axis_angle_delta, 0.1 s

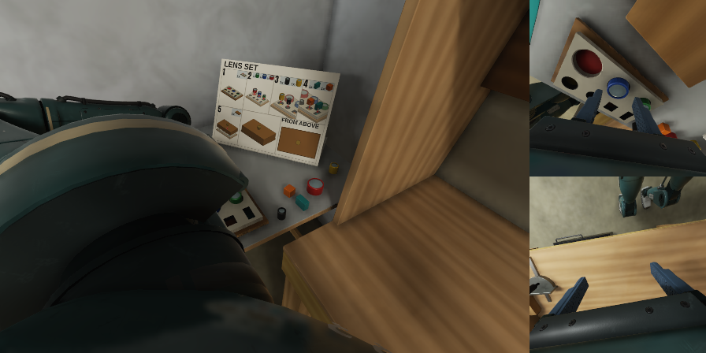R 297 -251 1071, 0 -1 -100, 0 100 -1, 110. L 170 496 923, 10 -27 -96, 92 40 -1, 54. Base. Head 57 43. Camera 74 70 1374, 40 62 -68, 84 -54 0

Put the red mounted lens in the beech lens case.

right position: 0.0 0.0 0.0
left position: 2.1 -0.5 0.8; rotation: 0.15 0.22 0.96 4.5
base: 0.0 0.0 0.0
head: -0.1 0.0
